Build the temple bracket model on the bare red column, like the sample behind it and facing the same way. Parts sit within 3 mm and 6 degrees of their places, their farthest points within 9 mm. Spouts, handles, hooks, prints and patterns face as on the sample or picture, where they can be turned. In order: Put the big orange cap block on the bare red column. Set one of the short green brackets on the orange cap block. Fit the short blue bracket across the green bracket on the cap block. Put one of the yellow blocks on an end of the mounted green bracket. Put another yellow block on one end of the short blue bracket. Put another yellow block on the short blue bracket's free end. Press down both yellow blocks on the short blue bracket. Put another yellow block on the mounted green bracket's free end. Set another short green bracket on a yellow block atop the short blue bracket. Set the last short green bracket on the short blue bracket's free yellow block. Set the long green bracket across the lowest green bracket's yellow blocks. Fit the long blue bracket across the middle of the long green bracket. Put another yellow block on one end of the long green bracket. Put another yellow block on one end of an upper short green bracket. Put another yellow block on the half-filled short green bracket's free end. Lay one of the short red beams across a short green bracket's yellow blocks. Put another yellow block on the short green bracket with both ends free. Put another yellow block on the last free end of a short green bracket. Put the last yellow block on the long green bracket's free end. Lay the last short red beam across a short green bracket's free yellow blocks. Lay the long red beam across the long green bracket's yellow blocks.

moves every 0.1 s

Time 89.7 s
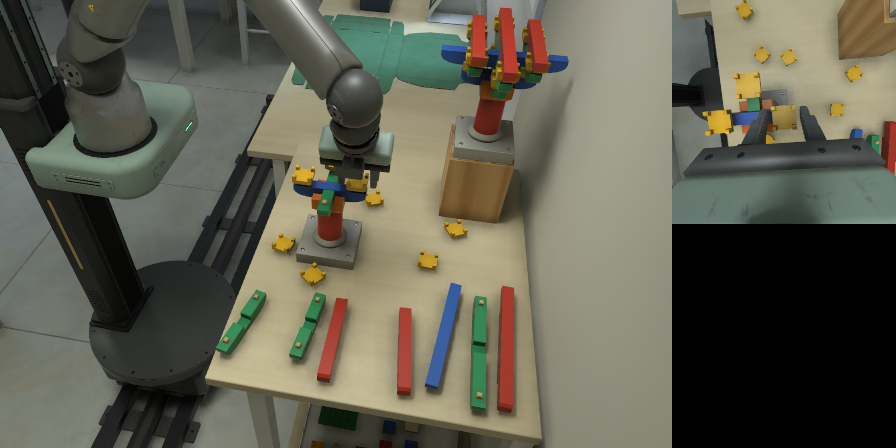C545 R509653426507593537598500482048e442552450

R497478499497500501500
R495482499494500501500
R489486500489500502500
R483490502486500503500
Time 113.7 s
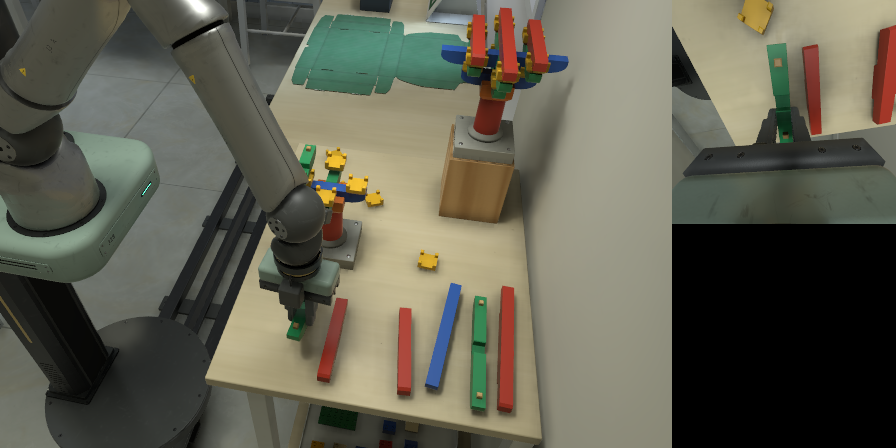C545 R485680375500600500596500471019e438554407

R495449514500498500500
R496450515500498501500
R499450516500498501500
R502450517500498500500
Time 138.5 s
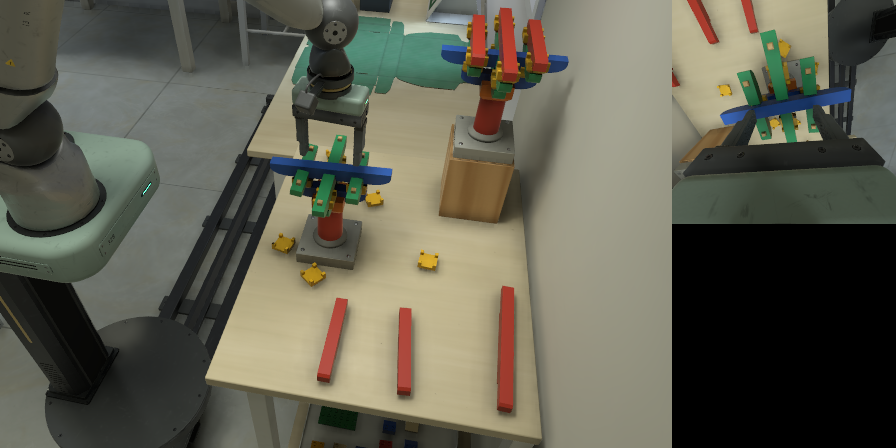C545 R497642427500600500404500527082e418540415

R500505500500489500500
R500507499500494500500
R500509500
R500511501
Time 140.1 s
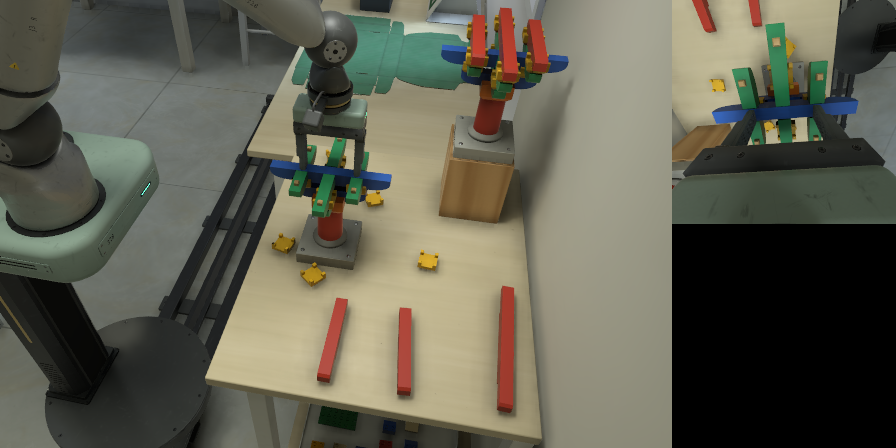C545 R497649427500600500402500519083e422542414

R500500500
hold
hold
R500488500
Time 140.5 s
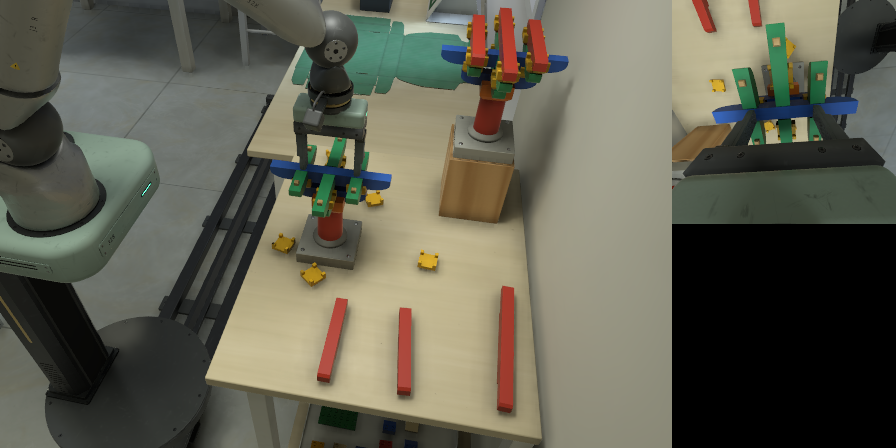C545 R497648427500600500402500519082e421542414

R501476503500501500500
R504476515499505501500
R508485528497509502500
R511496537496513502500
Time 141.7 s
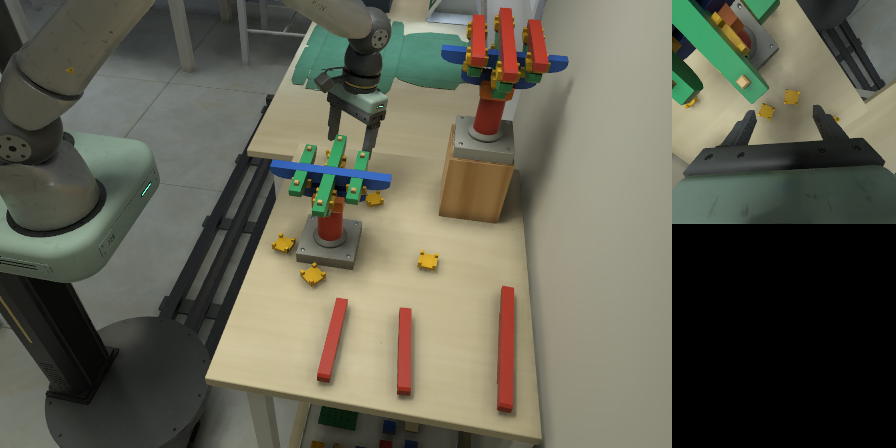C545 R505666463487598489434499575082e443558436

R499544515498517502500
R497541508498513502500
R496536503499508501500
R496525500500504500500
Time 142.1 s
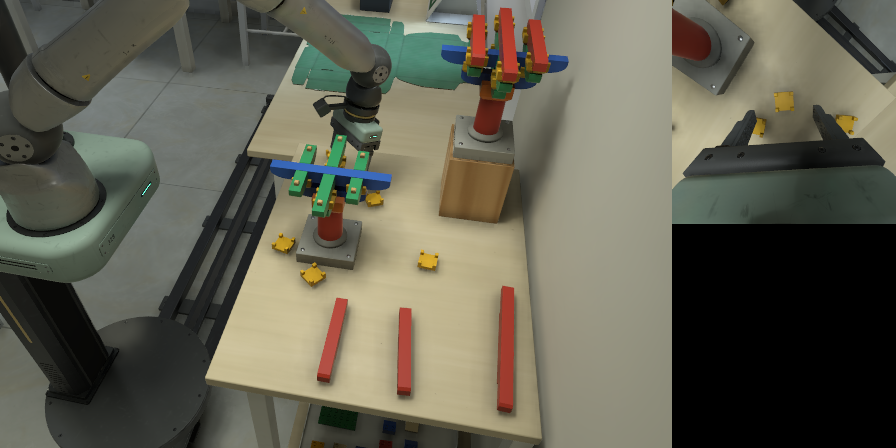C545 R504682467482598489448500585082e451569442

R497515498
R498506499
hold
hold
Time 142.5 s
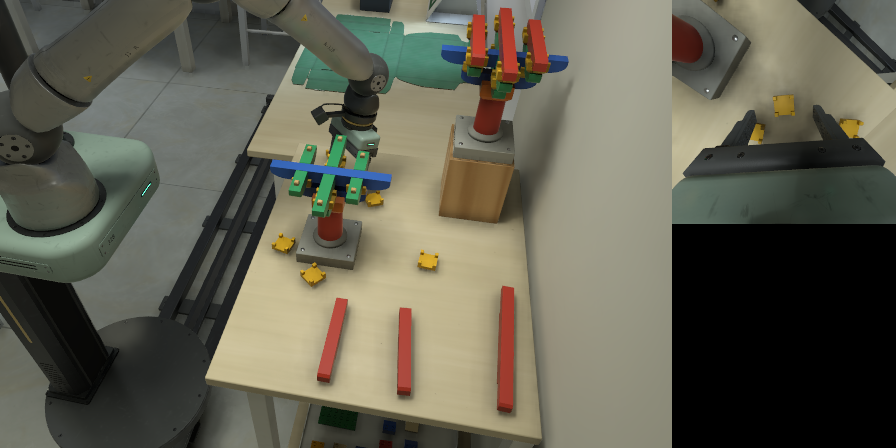C545 R503686466482598490449500586082e452570442

R499509499500500500462
R497517498
R497518498
R497514499500499500500
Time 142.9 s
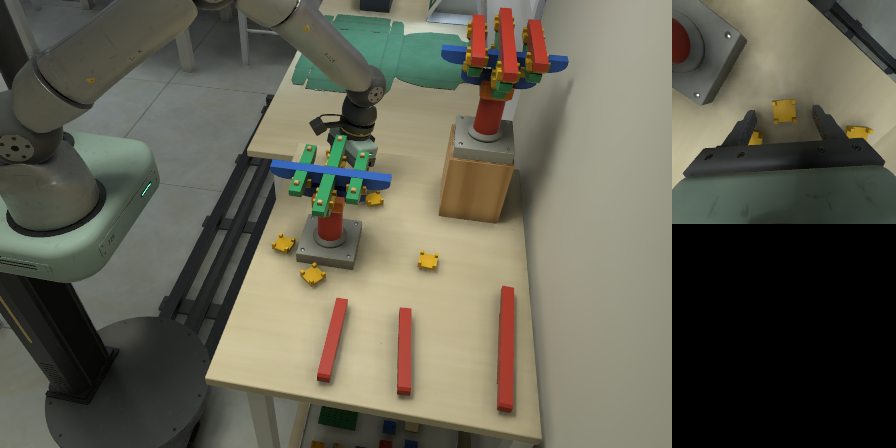C545 R502692466482598489449500586066e453573442

R498511499
R499507499
hold
R500501500
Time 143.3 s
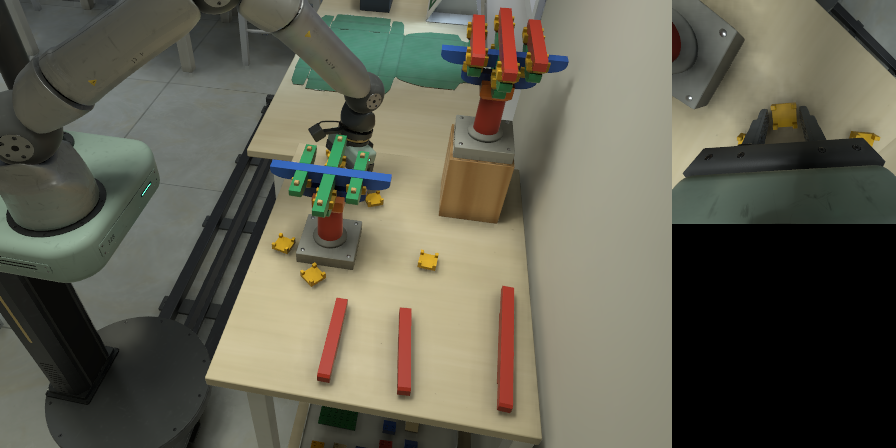C545 R502695465482598489448500585044e454574443

hold
hold
R500500500500500500460
R500500500500500500460
R500500500500500500490
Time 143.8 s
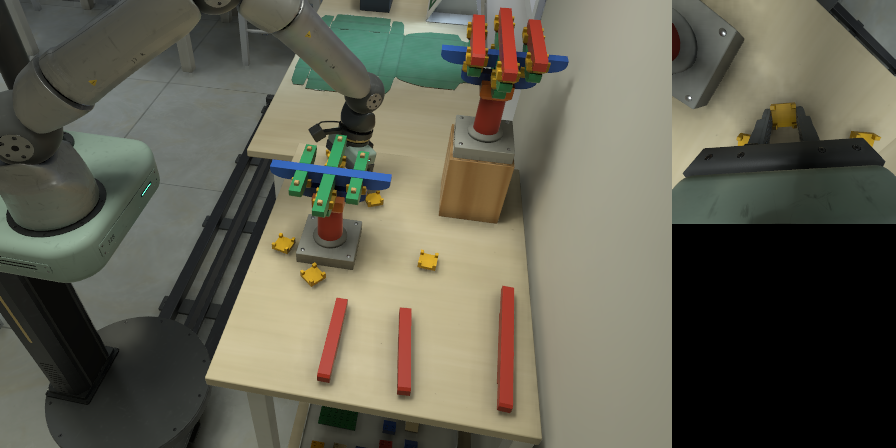C545 R502695465482598489448500585034e454575443

R499500500500500500490
R499500500500500500490
R500500500
hold
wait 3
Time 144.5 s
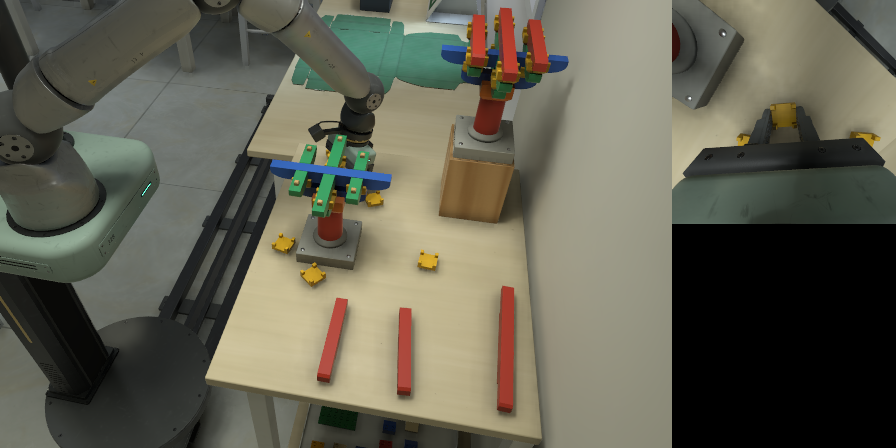C545 R502695465482598489448500585034e454574443

R502487501
R504473502500501500500
R507462503500503500500
R509456503500506500500
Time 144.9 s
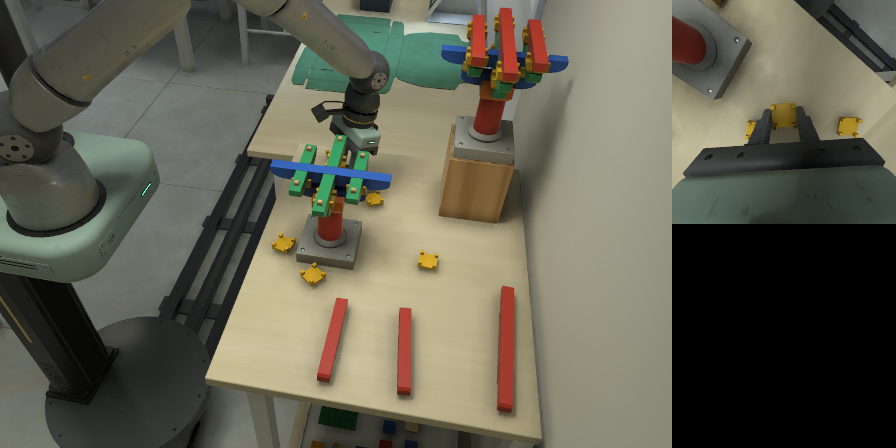C545 R504685466482598490450500587034e451570442

R509454502500511499500
R507455500500515498500
R504455499500516499500
R501455498500517499500
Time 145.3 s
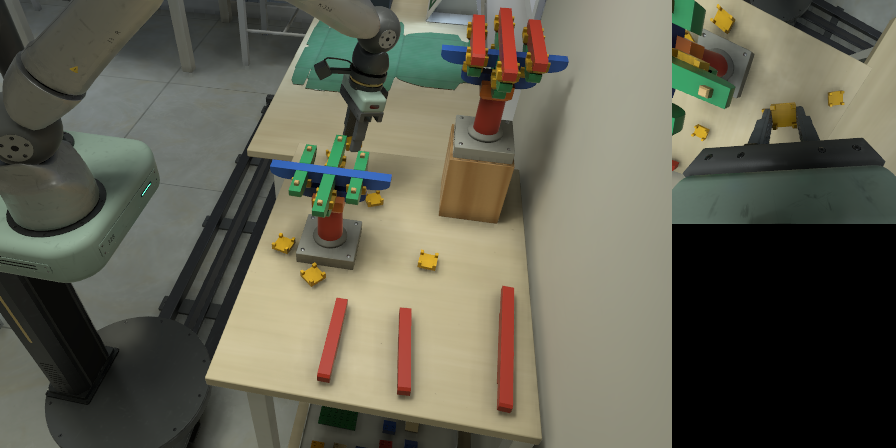C545 R507661466483598494472501596034e445561440

R500456496500518500500
R498457493500517500500
R495458489500517501500
R493461485501517501500
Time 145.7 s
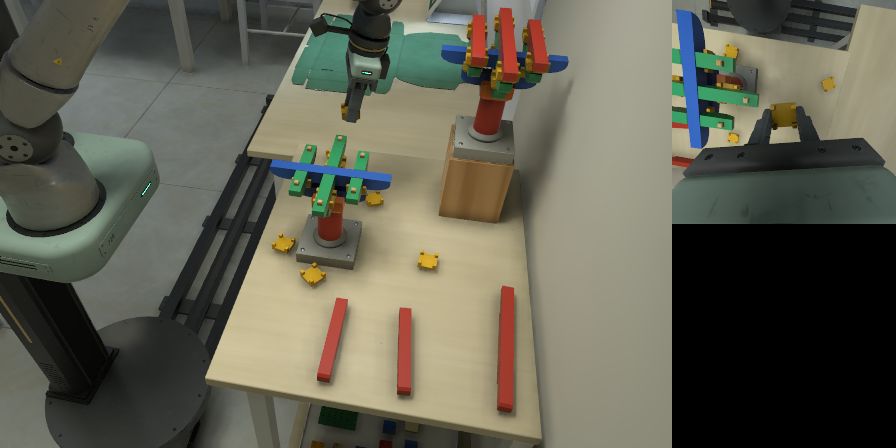C545 R505642463482598499499500600034e437553437

R491471477501516501500
R488482471500514502500
R490497473500510502500
R493509479500506501500
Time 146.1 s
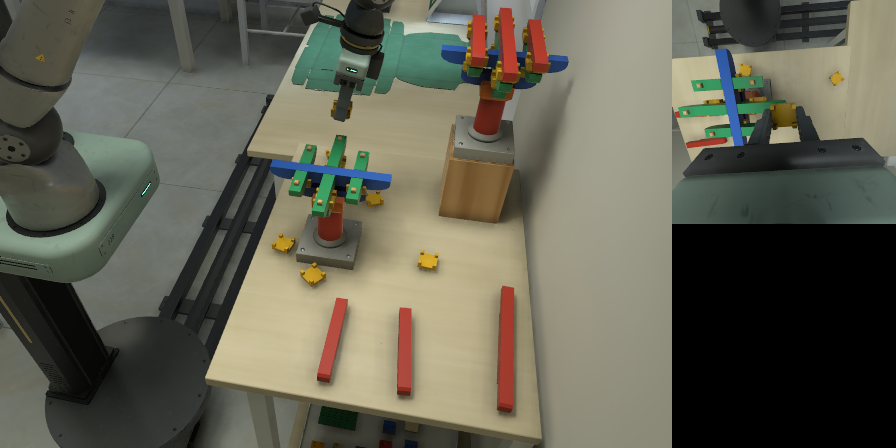C545 R501637451480598504518500598034e430547431

R496513488
R498511496
hold
R501502500
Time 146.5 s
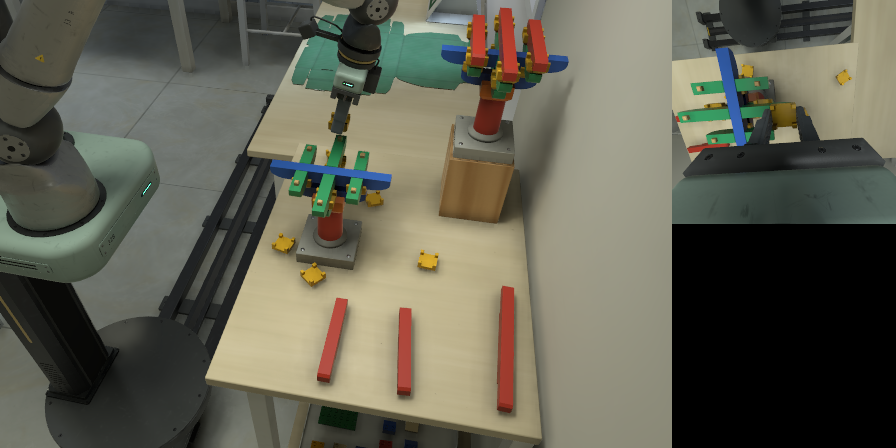C545 R500641449480598504519500598034e430547430

hold
hold
R500508500
R501515500
R502513500
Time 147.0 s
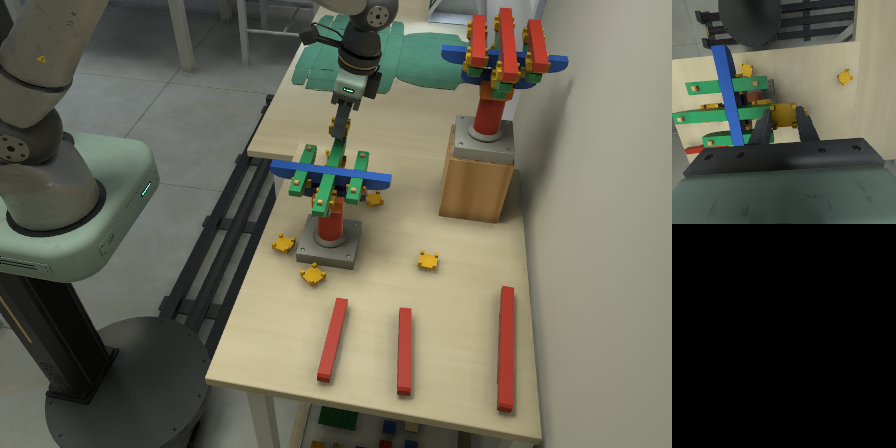C545 R500644449480598504519500598034e432548430

R500507500
hold
R500501500
hold
hold
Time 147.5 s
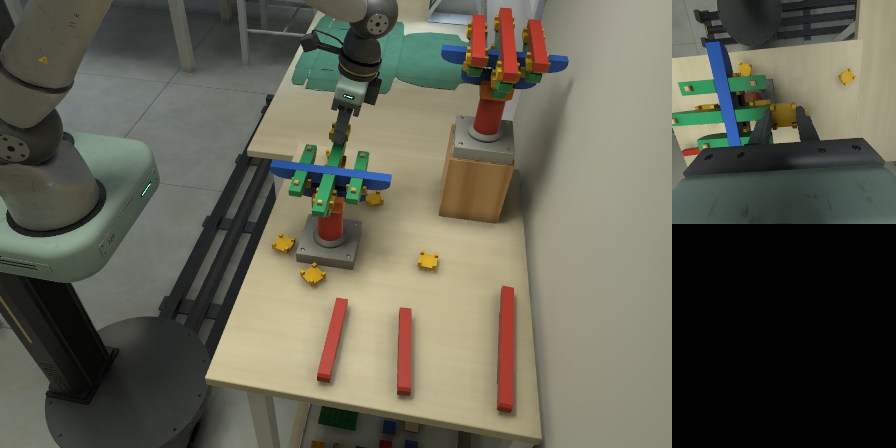C545 R500646449480598504519500598034e433549431

R500500500501500500511
hold
R500500500500500500500
hold
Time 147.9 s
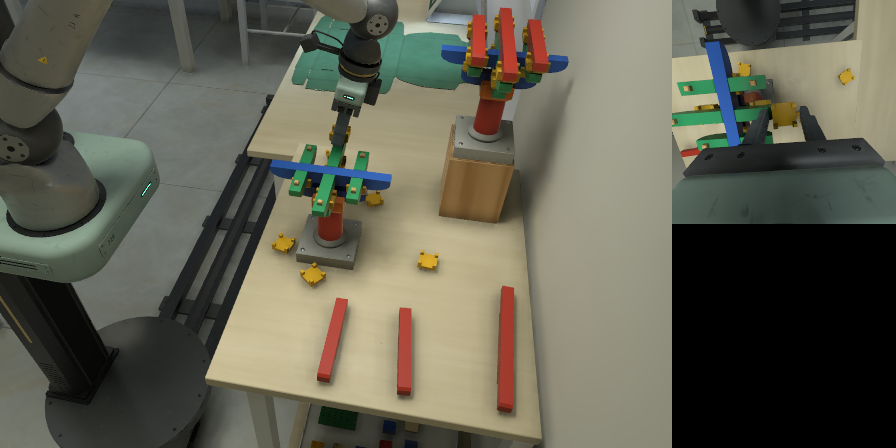C545 R500646449480598504519499598045e433549430

hold
hold
R503487499
R506474500
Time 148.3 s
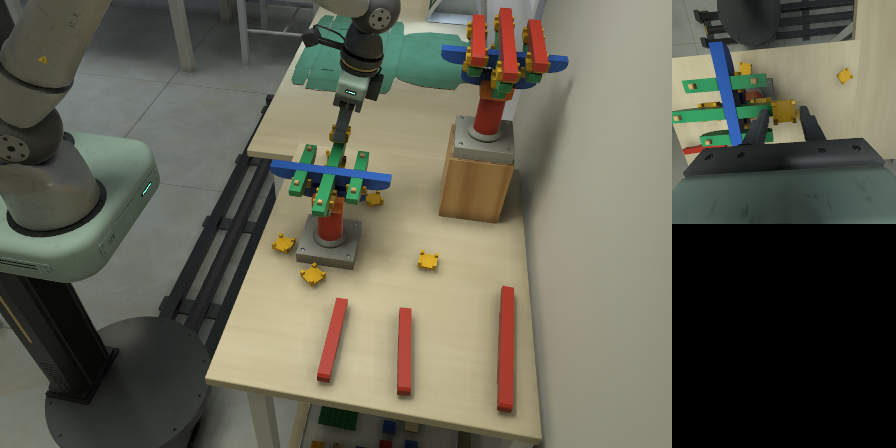C545 R501642449480598504519500598045e432548430

R506472509500498499500
R506479521500496499500
R505495534501493498500
R505511543501490496500
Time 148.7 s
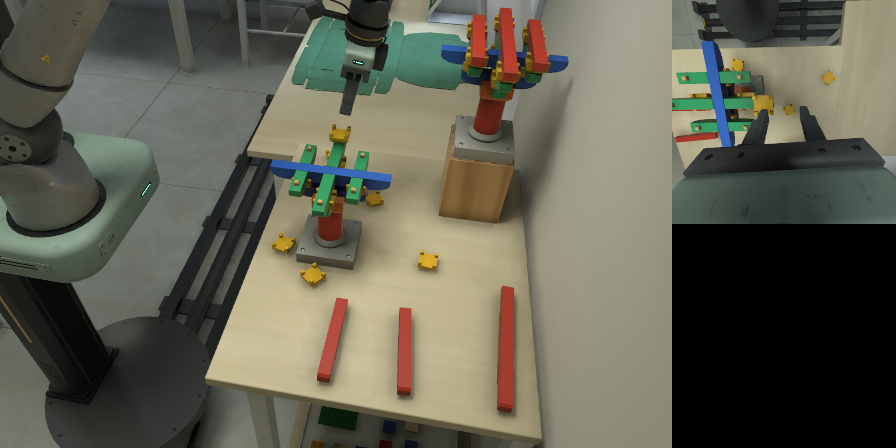C545 R504637460482598503510498599045e432548433

R502525544501488495500
R499534541501487494500
R498539537501487494500
R495541535501487495500
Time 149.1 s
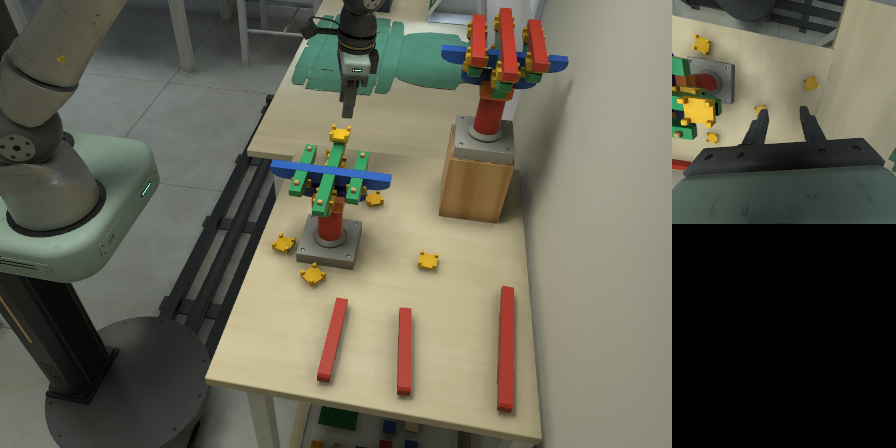C545 R503652478490599502490497599045e436553441

R494543533500487495500
R493544531500487495500
R493545529500487495500
R493545525500487495500
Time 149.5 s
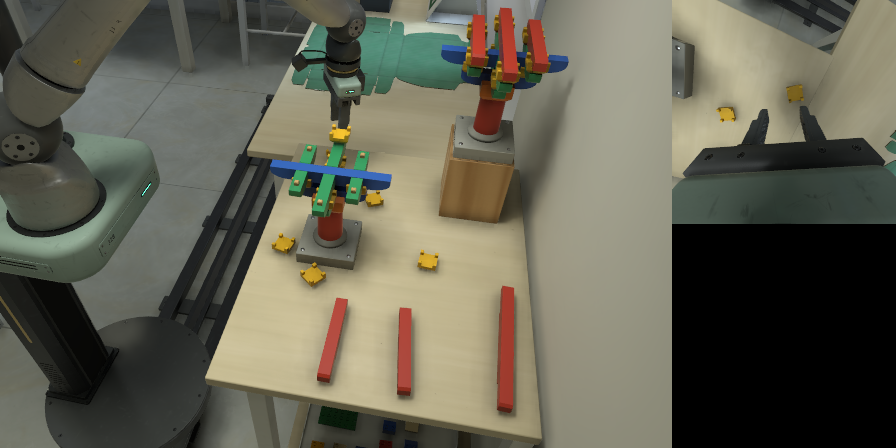C545 R500672492497600500470499595045e440560449

R495541519500491496500
R496535512500495498500
R498524506500497499500
R499515502
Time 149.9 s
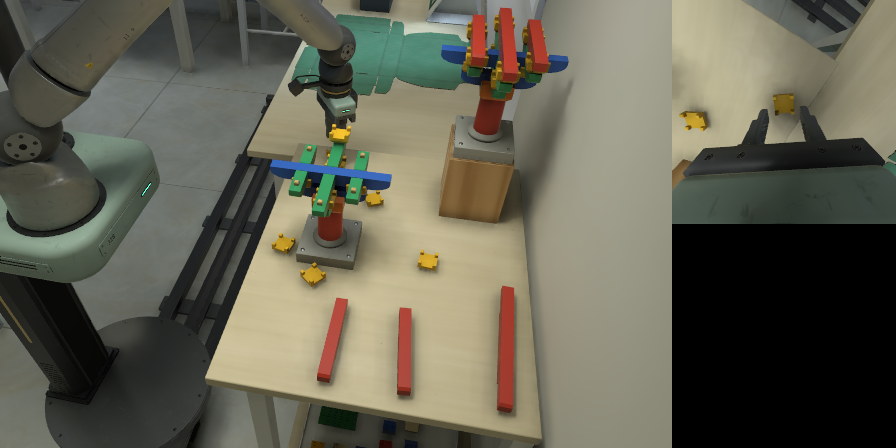C545 R499685496500600500463500593045e444567455

R500507500
hold
hold
R501508499
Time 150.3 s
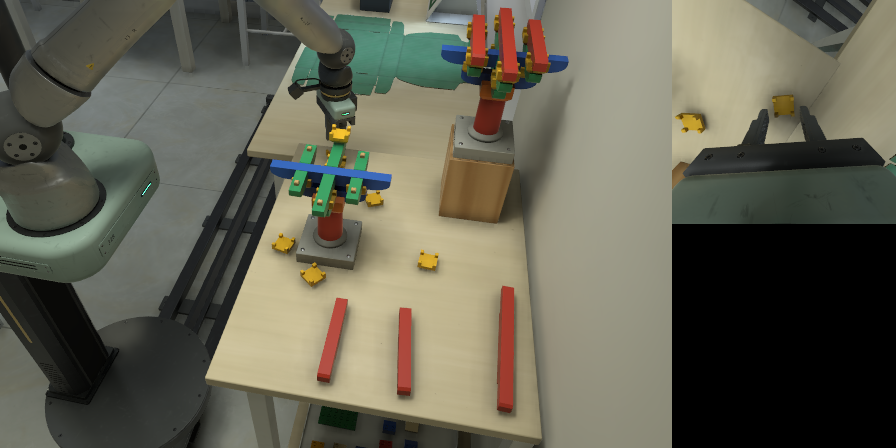C545 R499687496500600500462500593045e445568456

R501517499
R501518500
R500514500
R500510500
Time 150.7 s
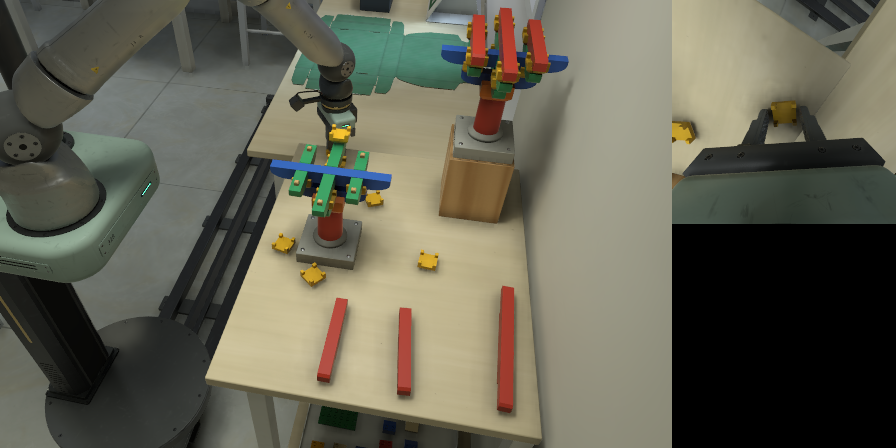C545 R499694496500600500462500593045e447572457

R500507500
hold
hold
hold
R500500500500500500460
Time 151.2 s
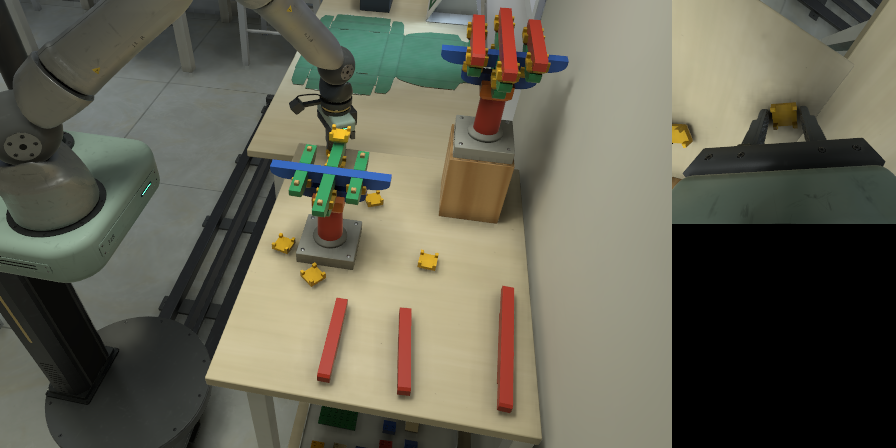C545 R499696496500600500462500593045e448573458

R500500500500500500460
R500500500500500500460
hold
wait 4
R499488499
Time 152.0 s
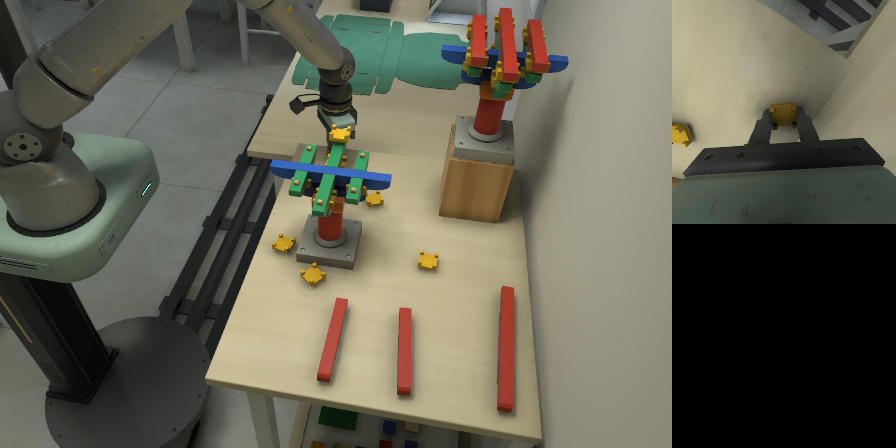C545 R499696496500600500462500593034e448573458

R499474498
R497462491500501500500
R495457484500503500500
R493456479500506500500
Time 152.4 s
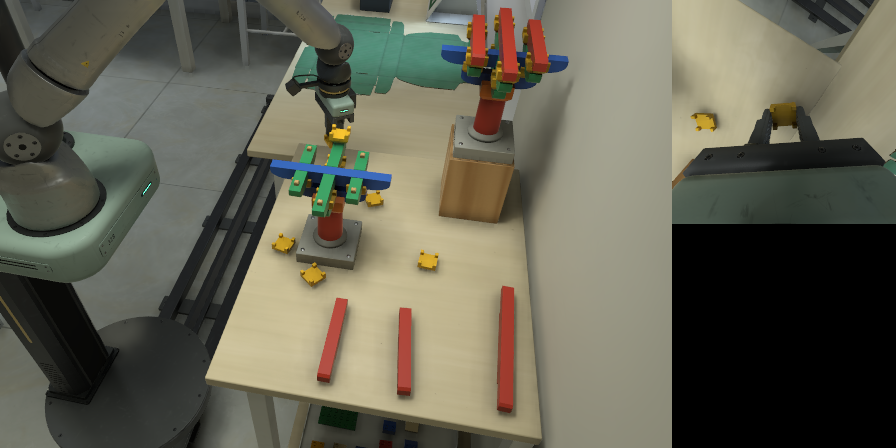C545 R498683493501600500464500593034e441562452

R492457477499509501500
R492458474499511501500
R491459473499512500500
R491460471500512500500
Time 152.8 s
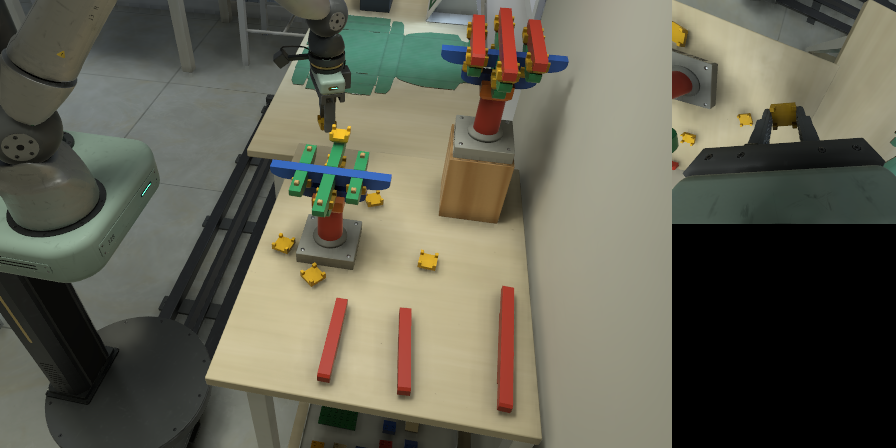C545 R495664482500600499478501597034e430550444

R491461470500512500500
R491463469500512501500
R491465467500512501500
R491468464500512500500
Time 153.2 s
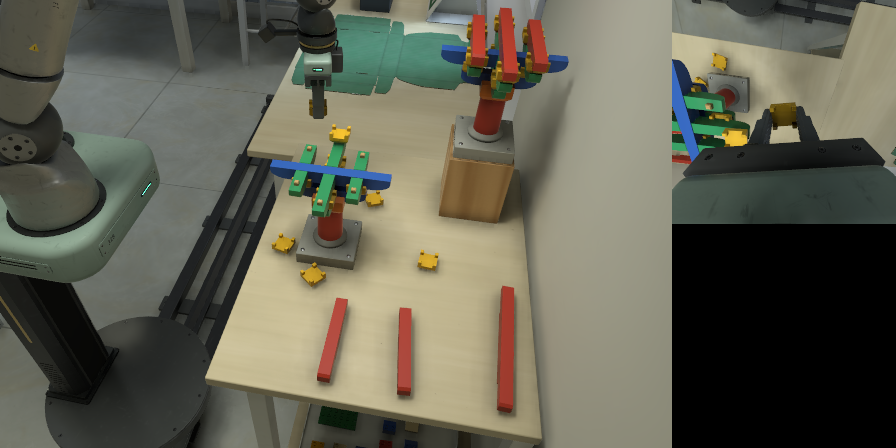C545 R491646469500600500496500600034e418540436

R492471461500511500500
R494480458500511500500
R495490457500510501500
R498503464500507501500
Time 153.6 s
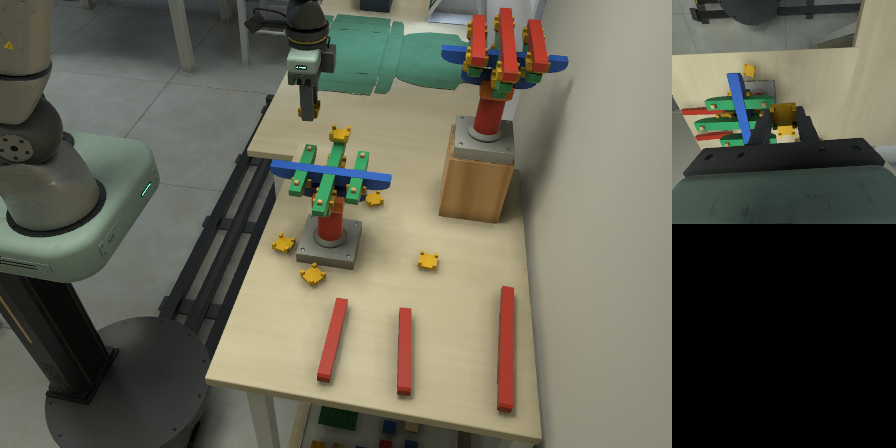C545 R487635448500600500515500599034e409536429

R500514475500504500500
R500516487
R500511496
R500506499
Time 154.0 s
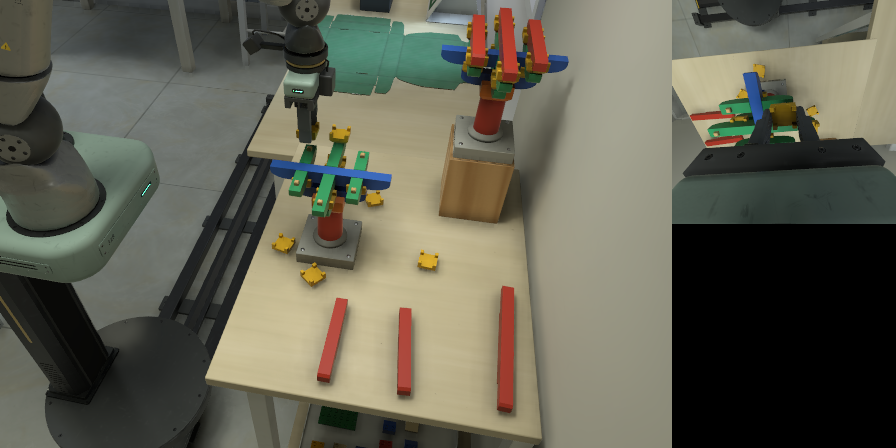C545 R487641441500600500519500598034e410536428

R500502500
hold
hold
R501507500
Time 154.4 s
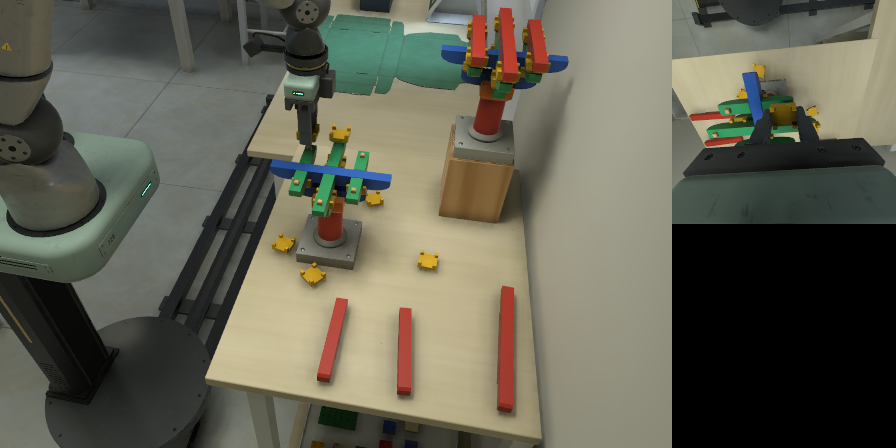C545 R487642441500600500519500598034e410536428

R501514500
R501513500
R500508500
hold
